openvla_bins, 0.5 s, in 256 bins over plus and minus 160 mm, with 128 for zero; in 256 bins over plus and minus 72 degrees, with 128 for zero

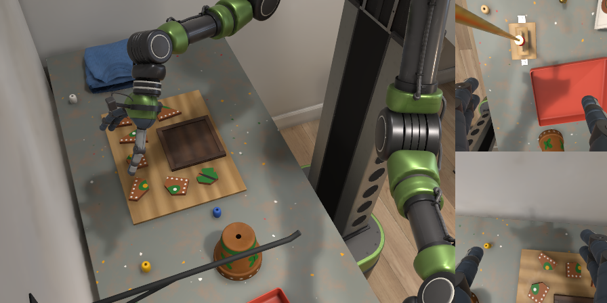R -243 -12 1158, -51 71 49, -49 -70 51, 125, tips 0 -72 146, 12 70 147, -12 70 147. L 241 366 872, -2 63 78, -98 16 -15, 126, tips 0 75 145, 12 -74 147, -12 -74 147. Base. Camera 1164, 0 -63 -77

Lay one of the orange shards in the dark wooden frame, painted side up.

166 155 205 129 170 131 168 128 139 128 128 117 128 128 117 128 128 128 128 128 128 128 255 128 128 128 128 128 128 128 128 128 128 128 128
